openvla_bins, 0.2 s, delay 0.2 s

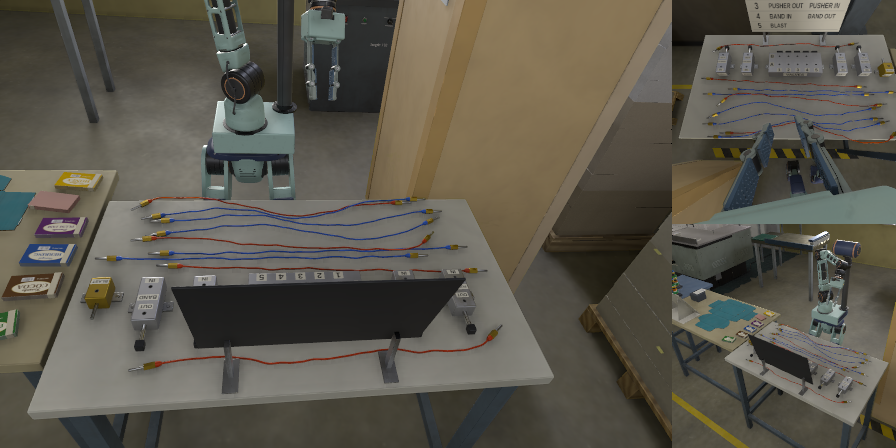R -33 -336 1130, -1 98 20, -92 7 -39, 40. Base. Camera 1809, 9 -73 -68

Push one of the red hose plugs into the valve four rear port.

128 128 128 128 128 128 73 138 140 128
